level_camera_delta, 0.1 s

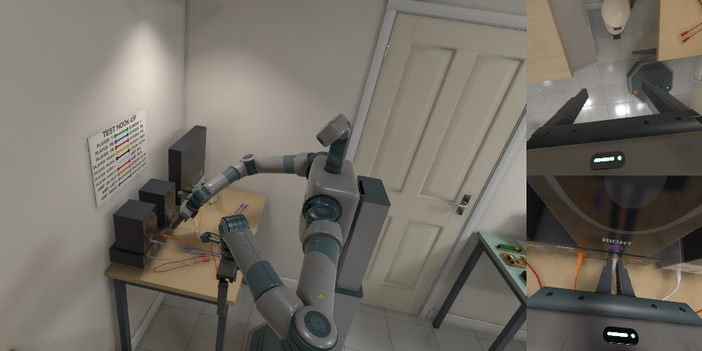R -328 1050 1345, -53 84 9, 16 0 99, 10. L -9 803 716, 0 100 0, 16 0 99, 128. Base. Camera 1918, 6 46 89, 99 -13 0

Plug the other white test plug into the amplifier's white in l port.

R500499500500500501514 L500500500
